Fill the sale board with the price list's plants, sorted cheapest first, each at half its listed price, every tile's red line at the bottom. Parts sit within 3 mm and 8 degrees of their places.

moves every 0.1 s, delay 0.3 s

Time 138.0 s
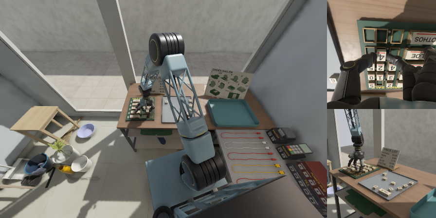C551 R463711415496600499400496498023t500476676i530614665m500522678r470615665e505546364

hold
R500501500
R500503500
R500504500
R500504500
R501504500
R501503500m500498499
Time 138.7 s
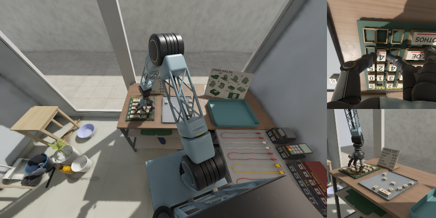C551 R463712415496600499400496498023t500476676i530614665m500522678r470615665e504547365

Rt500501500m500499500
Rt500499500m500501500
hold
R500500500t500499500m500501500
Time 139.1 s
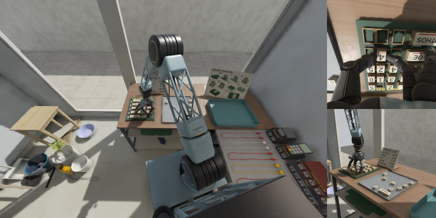C551 R463714416496600499400496498024t500476676i530614665m500522678r470615665e504548365

Rt500498500m500501500
Rm500501500
Ri500503498m500501500r500503498
Ri500507495m500501500r500506495
Ri500508494r500507494
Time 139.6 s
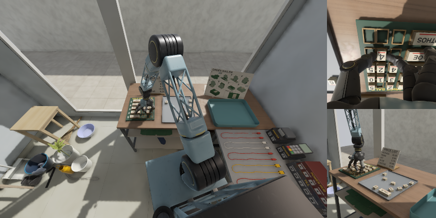C551 R463714416496600499400496498027t500474676i530614665m500524678r470615665e504548365

Ri500506495r500506495
Ri500504497r500505496
Ri500503498
hold
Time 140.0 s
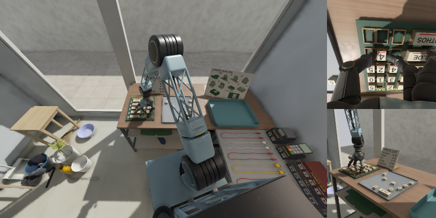C551 R463714416496600499400496498028t500473676i530622659m500525678r470621659e504548365

R500496500
R500492500t500499500m500501500
R502487500t500495500m500505500
R506485500500498500500i500501499
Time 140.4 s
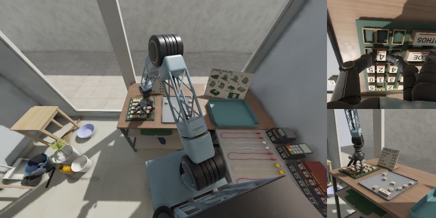C551 R463713416496600499400496498028t500473676i530624658m500525678r470624657e504547365

R518486501500495500500
R531490503500493500500e521490498
R545495504500489500500
R555498504500486500500
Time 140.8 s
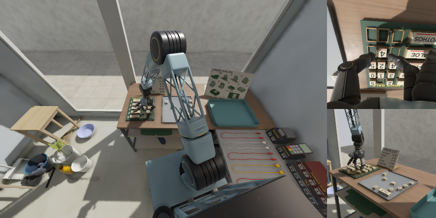C551 R467707416496600500400496494037t500469676i530624658m500529678r470624657e509543363

R560500505500486500500
R561500505500486500500i500502498
R561500504500485500500
R561500505500485499500
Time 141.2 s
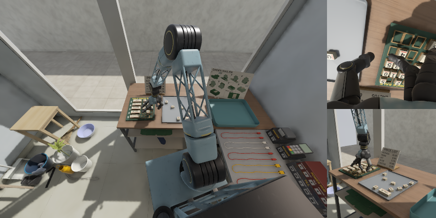C551 R489706418496600499403496475038t500468676i530623658m500530678r470624657e524540364

R561500505499485499500
R560500504499485500500
R561500504500486500500
R561500504500486500500
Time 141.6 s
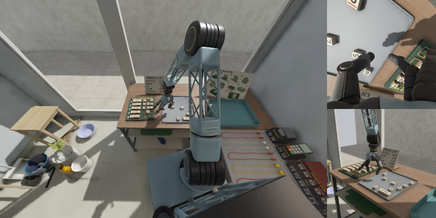C551 R515706419497600498412496453038t500468676i530623659m500530678r470624657e545539365

R560500504500485500500
R561500505500485499500
R560500505500486499500
R557501504500487500500
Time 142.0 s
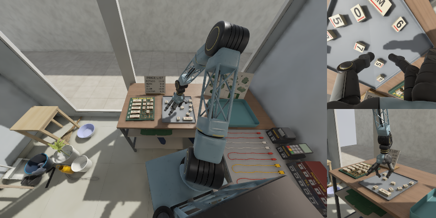C551 R542706421497600497425496434038t500468676i530623659m500530678r470624657e566540363

R549503503500488500500e532507494
R538505503500491500500
R521508502500495499500
R509509501500498499500
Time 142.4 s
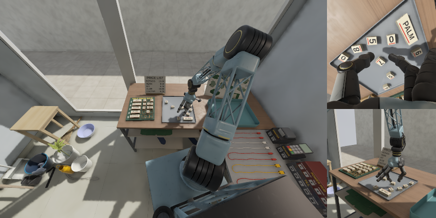C551 R566706423497600497440496420038t500468676i530623659m500530678r470624657e583543359

R502507501
R500504500
R500502499
hold
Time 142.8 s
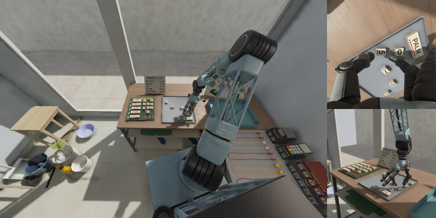C551 R573710424498600496444496417038t500468676i530623659m500530678r470624657e588547360

hold
hold
R499504500
R499508500500499500500
R500511500
